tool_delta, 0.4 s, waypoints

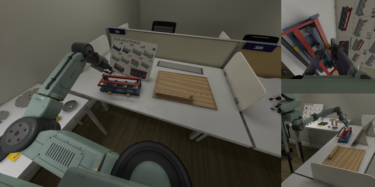R -220 395 570, 19 83 52, 47 -55 69, 15. Base. Head 12 48. Camera 542, 0 74 67, 100 0 0

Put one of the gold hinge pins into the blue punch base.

R587473502496487469497 B500500500
